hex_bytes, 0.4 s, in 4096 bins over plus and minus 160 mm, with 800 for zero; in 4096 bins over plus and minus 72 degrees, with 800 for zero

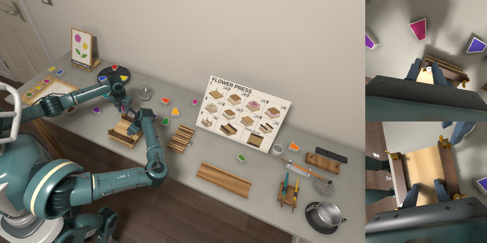R -228 987 717, -44 87 22, 44 0 90, 41. L -287 963 828, 0 100 2, 96 1 -27, 31. Base. Camera 1046, 3 78 62, 100 -4 0

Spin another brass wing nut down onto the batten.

800800800800800800A1E66276F80B800800800B66800800800
